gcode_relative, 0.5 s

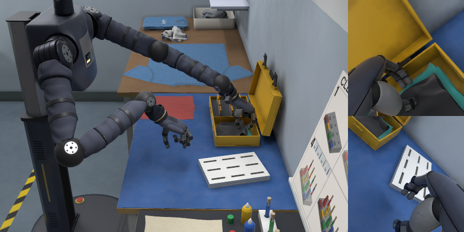R 477 -198 112, 0 1 -100, 98 19 1, 47, tips 15 16 125, 24 78 126, 7 78 126, -10 40 66, -21 39 60. L 751 71 45, 0 0 -100, -100 -6 0, 25, tips 15 -27 125, 23 -67 125, 7 -67 125, -10 -40 66, -22 -39 59. Base. Camera 583 -1496 946, -8 87 -48, 100 8 -1

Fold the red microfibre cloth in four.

T1 G91 G1 X0.0 Y0.0 Z0.0 A0.0 B0.0 C0.0 S46.6
T2 G91 G1 X-0.3 Y-0.2 Z35.6 A0.0 B0.0 C0.0 S24.5
